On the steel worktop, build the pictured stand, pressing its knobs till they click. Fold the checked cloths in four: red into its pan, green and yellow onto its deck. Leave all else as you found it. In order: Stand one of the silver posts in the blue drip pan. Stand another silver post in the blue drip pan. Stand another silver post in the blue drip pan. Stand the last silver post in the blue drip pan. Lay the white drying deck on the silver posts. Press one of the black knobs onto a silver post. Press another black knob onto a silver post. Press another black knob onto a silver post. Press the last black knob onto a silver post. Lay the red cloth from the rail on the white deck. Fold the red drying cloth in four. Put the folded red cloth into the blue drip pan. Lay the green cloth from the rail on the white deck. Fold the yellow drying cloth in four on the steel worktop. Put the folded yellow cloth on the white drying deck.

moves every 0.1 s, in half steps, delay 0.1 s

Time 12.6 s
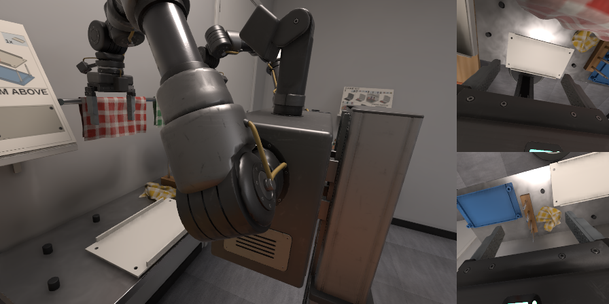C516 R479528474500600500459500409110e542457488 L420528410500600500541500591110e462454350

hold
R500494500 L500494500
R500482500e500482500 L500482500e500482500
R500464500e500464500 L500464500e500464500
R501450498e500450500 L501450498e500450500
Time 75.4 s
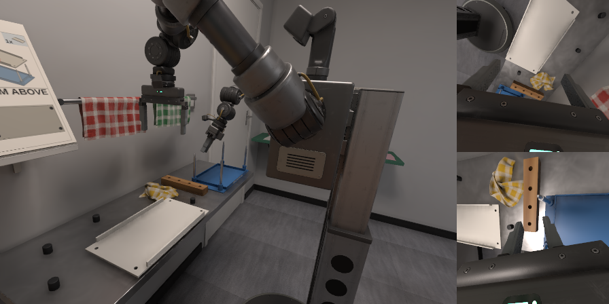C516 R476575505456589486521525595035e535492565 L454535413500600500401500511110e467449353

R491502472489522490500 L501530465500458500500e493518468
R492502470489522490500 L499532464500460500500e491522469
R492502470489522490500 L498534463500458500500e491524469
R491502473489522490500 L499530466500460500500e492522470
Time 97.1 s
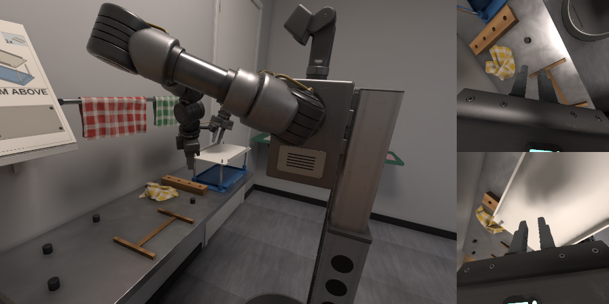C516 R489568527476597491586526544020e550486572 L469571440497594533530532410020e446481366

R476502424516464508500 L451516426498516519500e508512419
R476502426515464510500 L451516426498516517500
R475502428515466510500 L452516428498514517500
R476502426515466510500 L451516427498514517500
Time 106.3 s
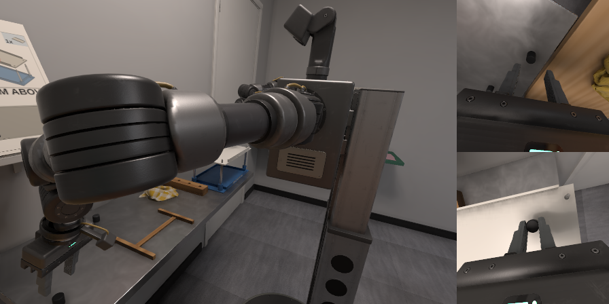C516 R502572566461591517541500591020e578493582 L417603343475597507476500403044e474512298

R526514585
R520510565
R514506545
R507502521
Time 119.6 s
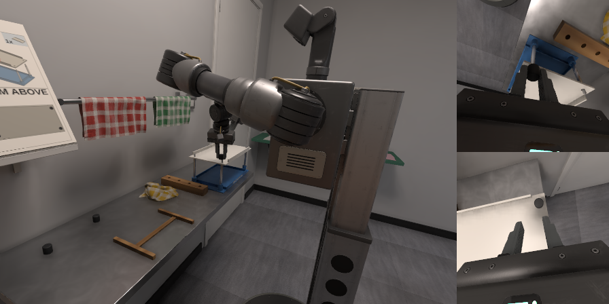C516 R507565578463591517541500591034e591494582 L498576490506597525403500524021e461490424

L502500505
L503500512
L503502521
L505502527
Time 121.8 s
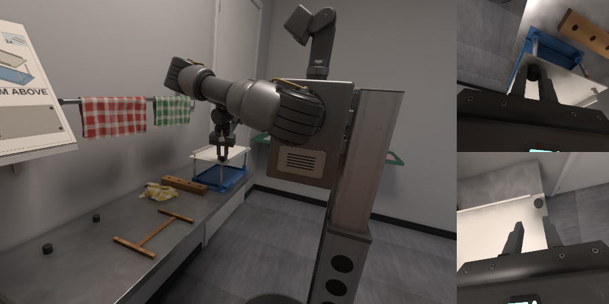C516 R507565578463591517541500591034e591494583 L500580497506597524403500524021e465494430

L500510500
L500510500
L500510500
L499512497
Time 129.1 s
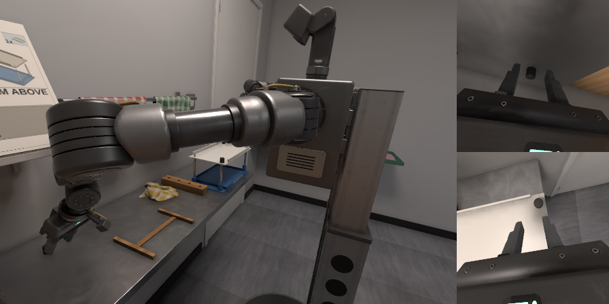C516 R507565578463591517541500591034e591494583 L388613381451587512476500403045e452521327

L495506497507500523500
L492506498506502525500
L492508498506500520500
L493506497505500513500
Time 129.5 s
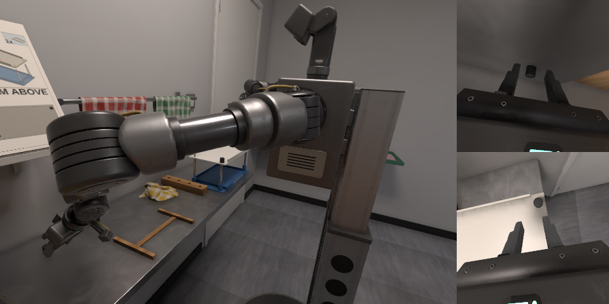C516 R508565578462591517541500591034e591494583 L387615381439577515475500403045e454524323

L498504499503500508500
hold
hold
hold
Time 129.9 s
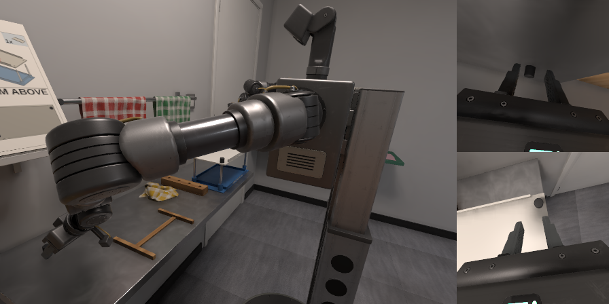C516 R507565578463591517541500591034e591494583 L386615380435574517476500403045e456526322

hold
L496502500500500500497
L493502501
L487504505
L481506507500500500493
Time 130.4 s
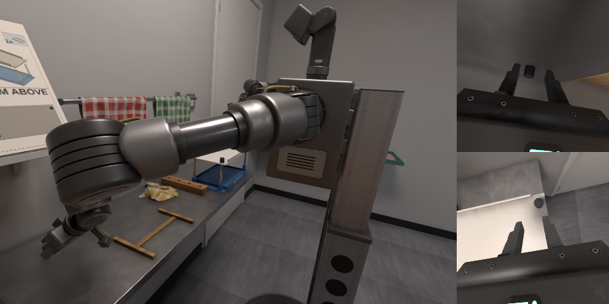C516 R507565578463591517541500591034e591494583 L386616380435574517476500403044e456527322

L476508508501500498494
L476508508501500498497
L477508507
L479506507
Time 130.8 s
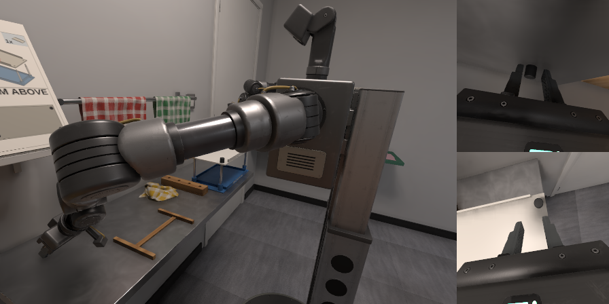C516 R507565578463591517541500591034e591494583 L381617382436575517476501403034e454528325

L484504506
L488502506
L495502502
hold
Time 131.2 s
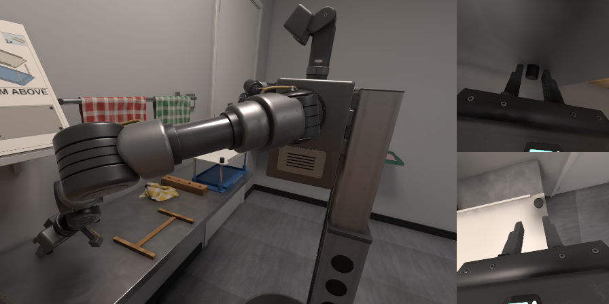C516 R507565578463591517541500591034e591494583 L378618383436575517476501403034e453529328

hold
hold
L501500498498500499497
hold
hold
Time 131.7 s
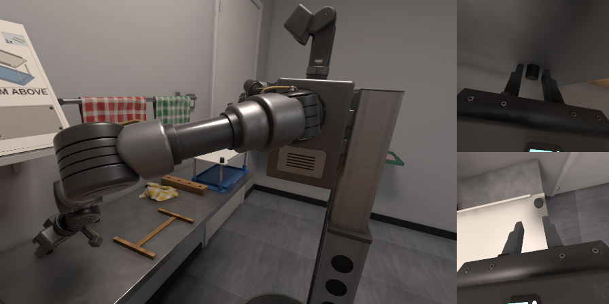C516 R507565578463591517541500591034e591494583 L378618383436575516476500403031e452529329

L500500500499500502497
hold
L500500500500500500497
hold
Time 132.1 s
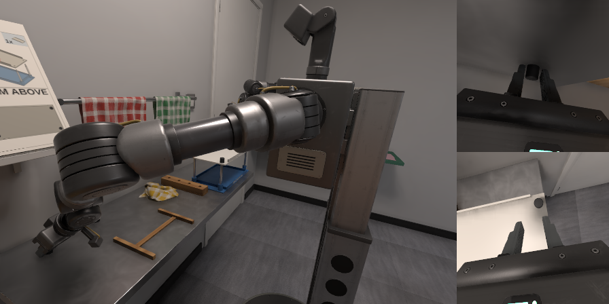C516 R507565578463591517541500591034e591494583 L378618383435574516476500403025e452529329

L500498500500500500497
hold
L500500500500500500497
L500500500
hold
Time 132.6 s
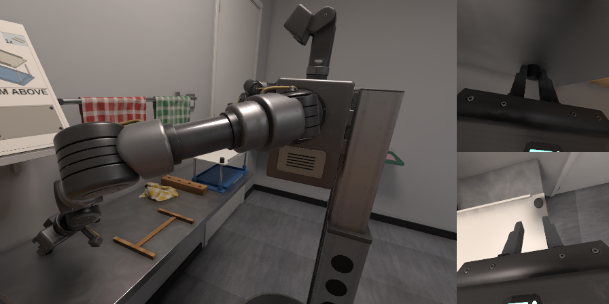C516 R507565578463591517541500591034e591494583 L378618383436575516476500403021e452529329

hold
hold
L500500500500500500492
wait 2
L508494497
L515488496
L529480494e509482476
L542474500502504501500e512478470
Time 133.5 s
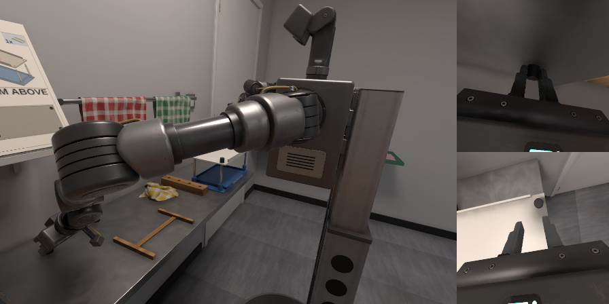C516 R507565578463591517541500591034e591494583 L380617382435575516476500403021e453528327

L558468512500508500500
L571468532500514500500
L580466550500518500500
L586468561500522500500
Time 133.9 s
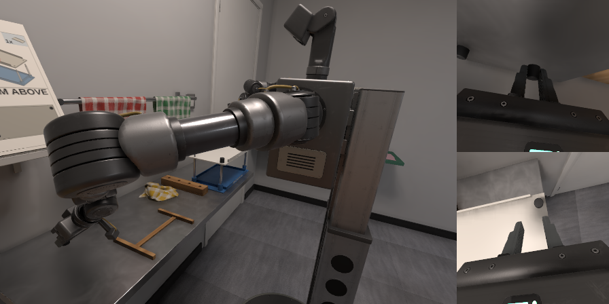C516 R507565578463591517541500591034e591494583 L392611386436574520469500405021e455524322

L586468566500524500500
L586468570500526500500e496486505
L582466575501526498500e489484514
L576462583501524498500e480484533
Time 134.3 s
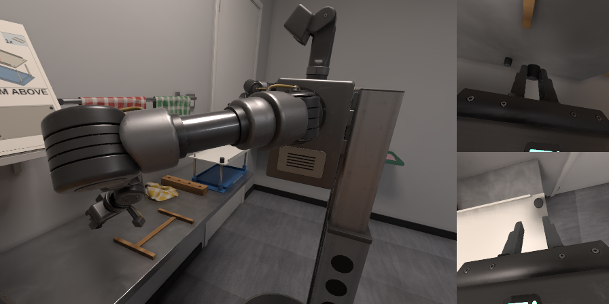C516 R507565578463591517541500591034e591494583 L409604399440574530454500411021e456522320

L569460591500524500500e472486544
L563458595500524500500e467478560
L561458598500524500500e462474570
L561456598500524500500e462470579
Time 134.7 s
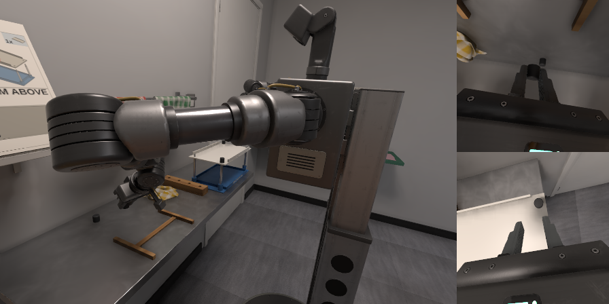C516 R507565578463591517541500591034e591494583 L422596417446574540440500420021e451519328

L562456597500524500500e467468586
L562456597500524500500e471464593
L562456597500524500500
L561456598500524500500
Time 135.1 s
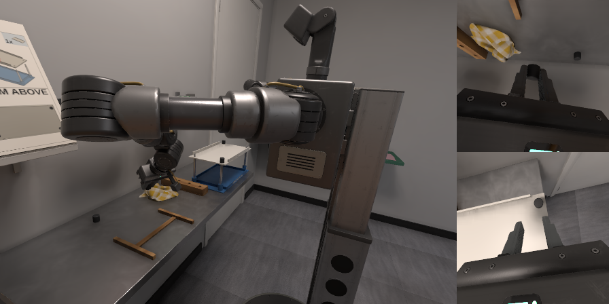C516 R507565578463591517541500591034e591494583 L435588436453574548428500431021e445512345

L563456599500524500500
L562458597498522499500
L560460597500522500500e499456604
L556468596501520498500
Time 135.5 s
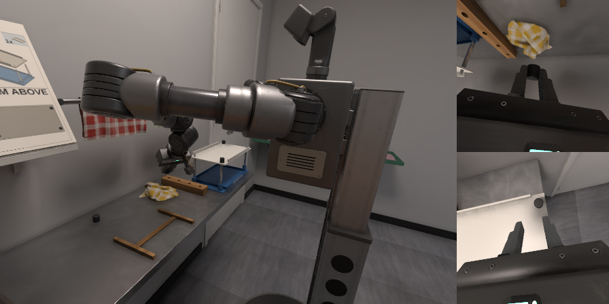C516 R507565578463591517541500591034e591494583 L447579455462574555418500443021e442505365

L548478594501518498500
L544486594500514500500
L537492593500512500500
L539494594500512500500e519496589
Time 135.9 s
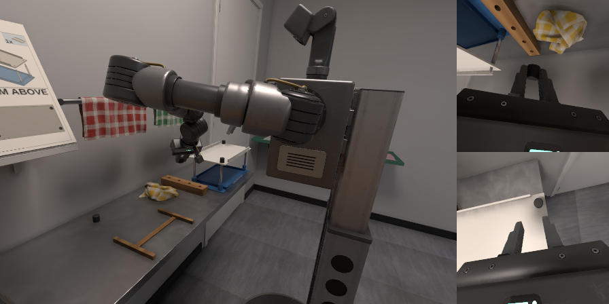C516 R507565578463591517541500591034e591494583 L456575474468574559412500453021e443500384

L536496595500512500500e522500584
L535496592500512500500e525498581
L535496590500510500500
L532494582502510501500
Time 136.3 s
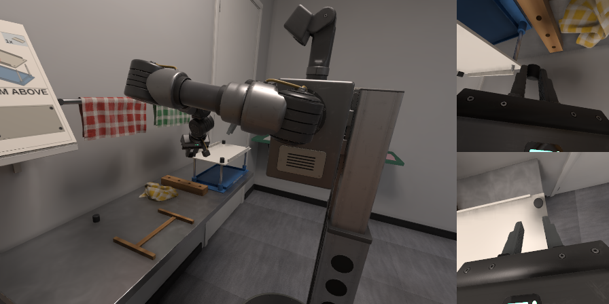C516 R507565578463591517541500591034e591494583 L463575493473575561408500460021e447500401

L527496564502508501500
L518498542500506500500
L508498520
L504500506
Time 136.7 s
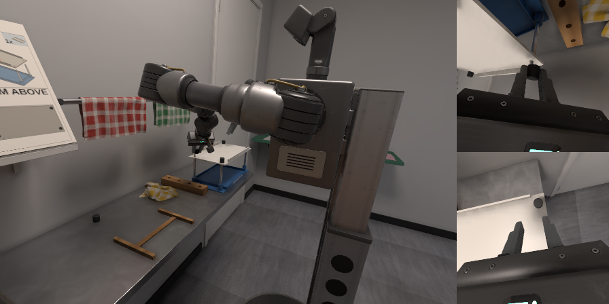C516 R507565578463591517541500591034e591494583 L468574505476575562407500464021e452501412

hold
hold
hold
L497500505
L495500511
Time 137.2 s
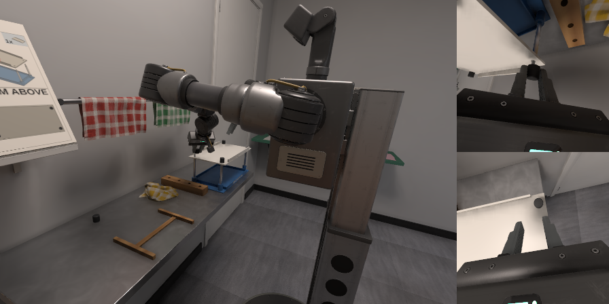C516 R507565578463591517541500591034e591494583 L468574505476575562407500464021e452501413

L490502520
L488502525
L487504532
L488506530502500501500
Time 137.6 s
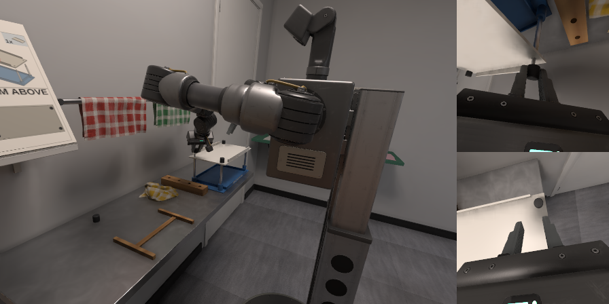C516 R507565578463591517541500591034e591494583 L466575509476575562407500464021e453502415

L491506523
L494504513
hold
hold
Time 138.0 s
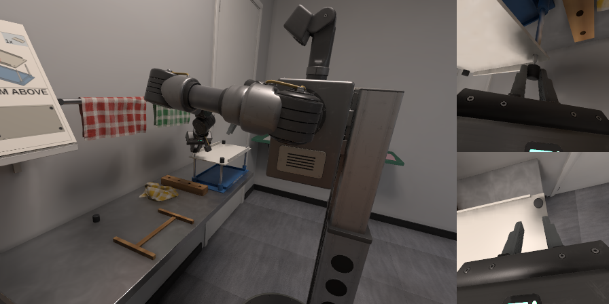C516 R507565578463591517541500591034e591494583 L465576513476574562407500464021e454503417

L500500500
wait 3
L501502498
L501504498
L500508500
L500508500
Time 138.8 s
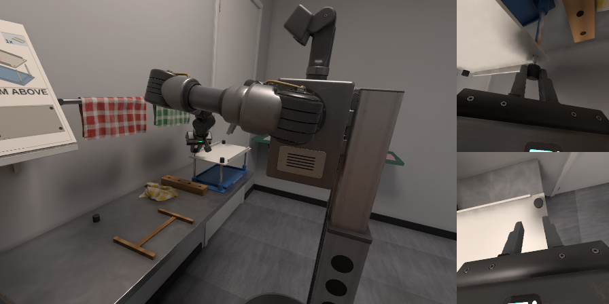C516 R507565578463591517541500591034e591494583 L465576513476574562407500464021e454504417

L500510500
L500508500
L498508499
L500508500
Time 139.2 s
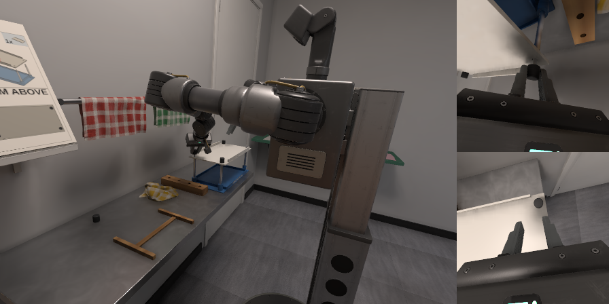C516 R507565578463591517541500591034e591494583 L465578513476574562407500464021e454505418

L501508498
L501508498
L501508498
L500508500
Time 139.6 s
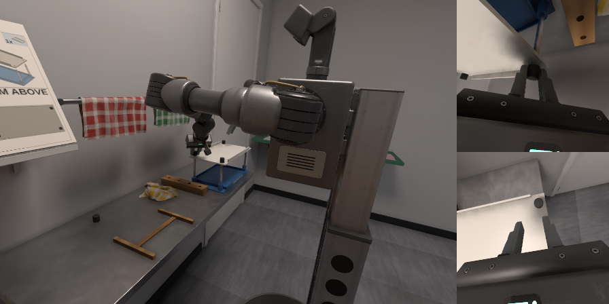C516 R507565578463591517541500591034e591494583 L465580513476574562407500464021e454507418

L500508500
L500510500
L501510498
L501514498
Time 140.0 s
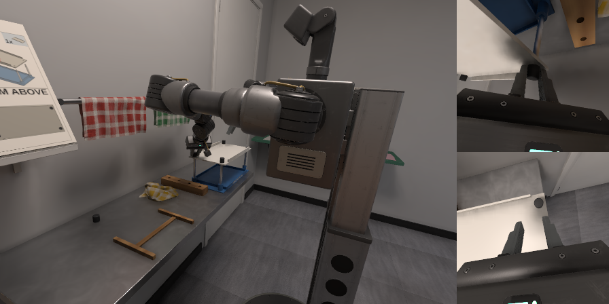C516 R507565578463591517541500591034e591494583 L465581514476574563407500464021e454508418

L501516498
L498520499
hold
L498520499
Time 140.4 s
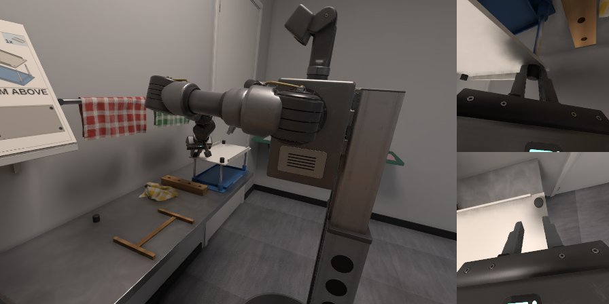C516 R508565577462591517541500591034e591494583 L465581513476573564407500464021e454508417

hold
L498520499
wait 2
L496518498
L496516498
L498512499
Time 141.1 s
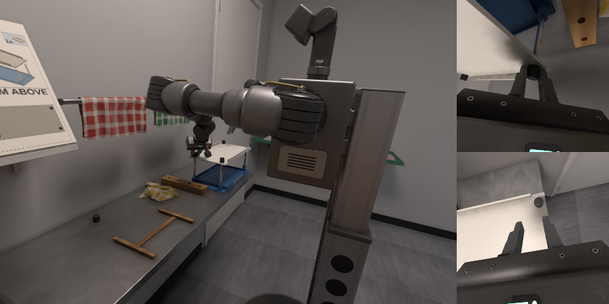C516 R508565577462591517541500591034e591494583 L465581513475573564407500464021e454509417

L498508499
L498504499
L498502499
L500498500
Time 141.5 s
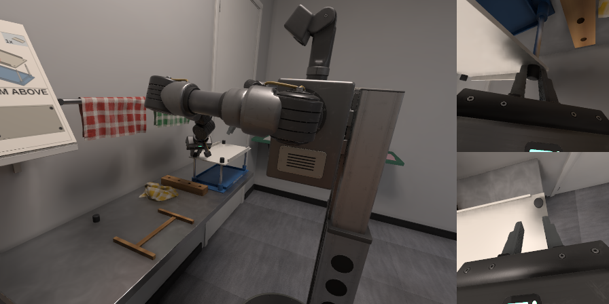C516 R507565578462591517541500591034e591494583 L465581513476574563407500464021e454508417

hold
L500496500
hold
hold
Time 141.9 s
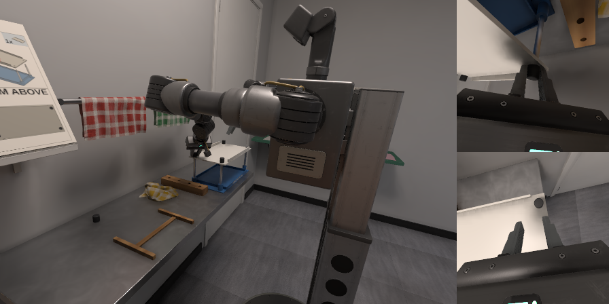C516 R507565578463591517541500591034e591494583 L465581514476574563407500464021e454508418

L501498498
hold
hold
L501498498500500500511
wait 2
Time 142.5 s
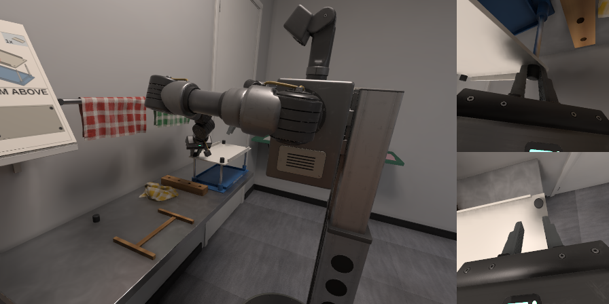C516 R507565578463591517541500591034e591494583 L465581514476574563407500464022e454508418

hold
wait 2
L501494494
L505484485
L508468470
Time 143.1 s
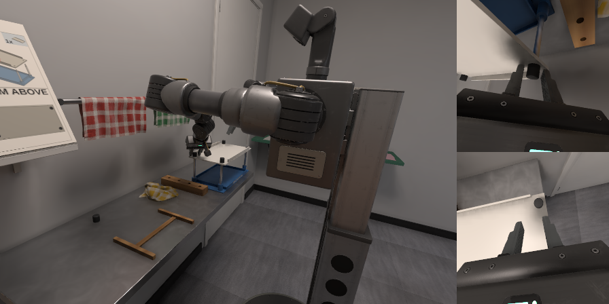C516 R507565578463591517541500591034e591494583 L465581513476574563407500464032e454507417

L509462458500498500500
L500464440498492499500e486462464
L489478421498488499500e483464456
L473492405498480499500
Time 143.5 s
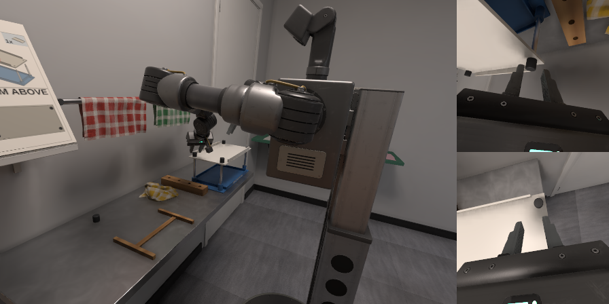C516 R507565578463591517541500591034e591494583 L466574505475574562407500463032e452502412

L463506391496476498500
L457510386496474498500
L454512383496474498500
L453514384496472498500e482488431
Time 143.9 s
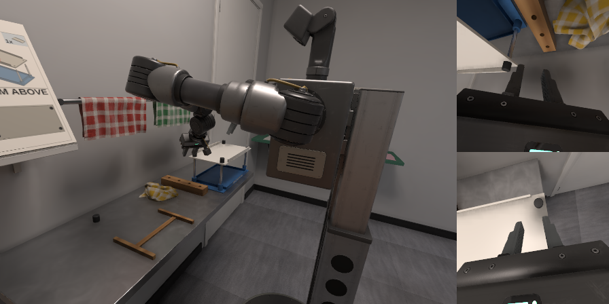C516 R507565578463591517541500591034e591494583 L460574485467575557414500450032e447498400

L451518385496472498504e485492430
L444528395498472499500e485508430
L439540402496474498507e485522426
L432548412496474498500e487536421
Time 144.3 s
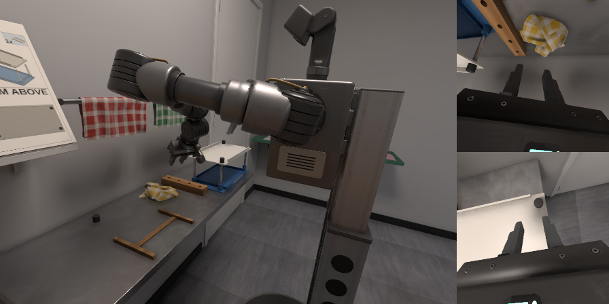C516 R507565578463591517541500591034e591495583 L450577463458577549424500435036e444497386

L425552415498474499500e490542420
L424556419498474499500e493546421
L424556419498474499505e497544423
L426554418498476499500e501544420
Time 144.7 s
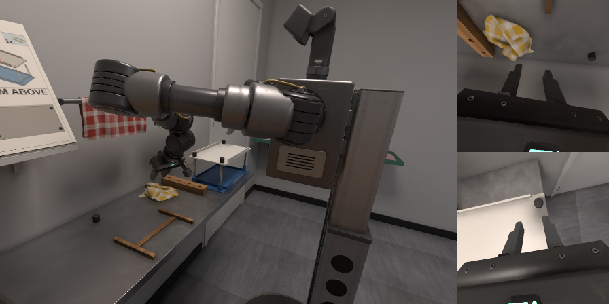C516 R507565578463591517541500591034e591494583 L436587446451578540437500422039e441505370

L426556418498476499500e502540426
L425554420499476497500e507536430
L426552427501478498500e511532441
Re500500500 L429554439500482500500e509534453
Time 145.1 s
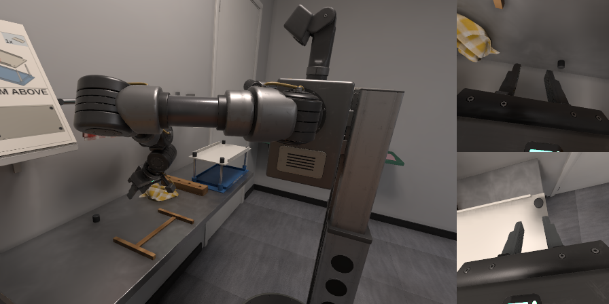C516 R507565578462591517541500591034e591494582 L421598431446579530451500413044e442513356

L430550457500488500500
L431546473
L438546481
L452534490
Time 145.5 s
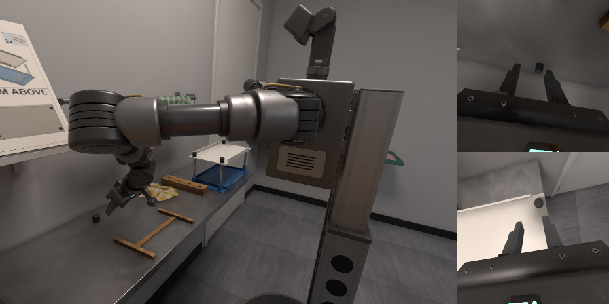C516 R507565578463591517541500591034e591494583 L407609421444579525459500409044e444519349

L468522493
L485510499
hold
hold
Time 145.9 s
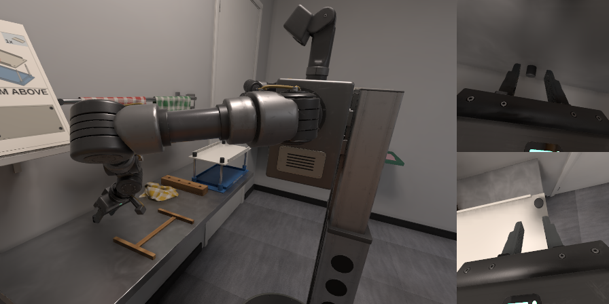C516 R507565578463591517541500591034e591494583 L400614419444579525459500409044e444523348

hold
hold
L497502501500500500497
L492504503
L486508506500500500496
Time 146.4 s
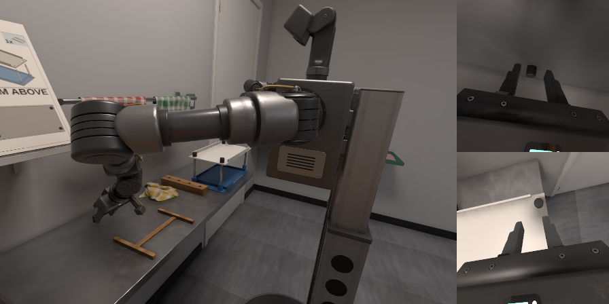C516 R507565578463591517541500591034e591494582 L399614420444579525459500409041e444523349

L480508510499500502495
L475512510
L472512511
L473514509
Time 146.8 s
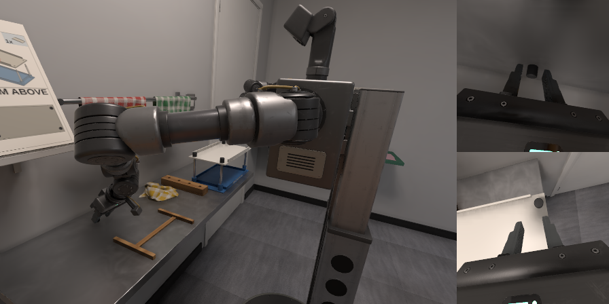C516 R507565578463591517541500591034e591494582 L395616421444579525459499409036e444524351

L476510508
L483508507
L488504506502498501497
L494504504500498500497
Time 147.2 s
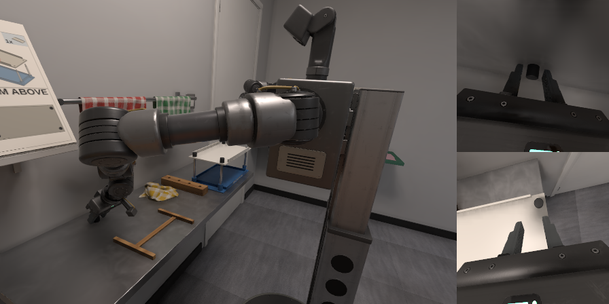C516 R507565578463591517541500591034e591494582 L391618423444579525459499409036e443526355

L497502501500500500500
L500500500
hold
hold
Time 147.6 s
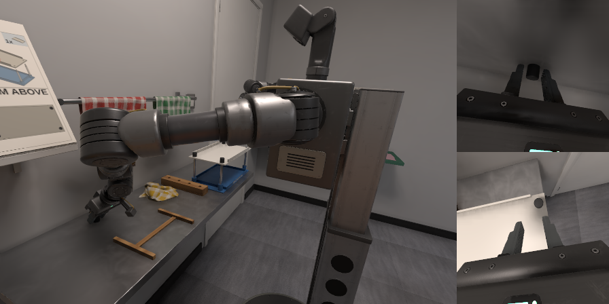C516 R507565578463591517541500591034e591494582 L390618423444579525459500409033e443527356

hold
hold
L500500500500500500497
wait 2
L500500500500500500497
hold
